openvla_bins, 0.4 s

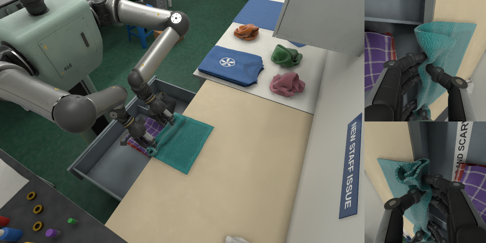R -138 112 919, 60 67 43, -63 7 77, 3, tips 0 -7 142, 23 3 144, 0 13 147, -23 6 144. L -60 7 982, 57 70 42, 66 -8 -75, 5, tips 0 9 142, 23 -7 144, 0 -13 146, -23 -8 144. Base. Camera 1592, -4 -59 -81

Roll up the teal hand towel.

130 127 125 129 126 129 0 128 128 128 128 127 128 128 127 128 128 127 128 128 128 127 129 127 129 0 128 128 128 128 129 128 128 129 128 128 128 128 128 128 128
